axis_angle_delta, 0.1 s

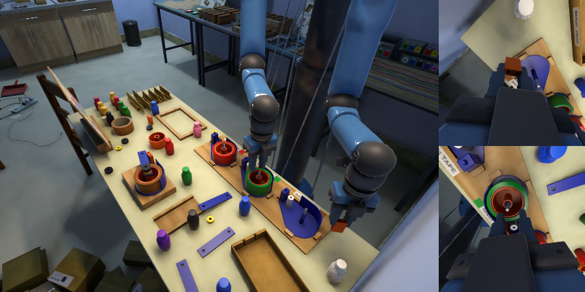R 369 153 99, 0 0 -100, 96 -29 0, 28. L 346 442 109, 0 1 -100, 68 -74 0, 27. Base. Camera 829 532 694, -47 -59 -66, -78 62 0

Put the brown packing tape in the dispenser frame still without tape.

right position: 1.5 -4.2 0.5; rotation: -0.11 0.10 -0.99 2.5
left position: -0.8 -3.7 0.6; rotation: -0.06 0.04 -1.00 8.5; gripper: 0.1
base: 0.0 0.0 0.0
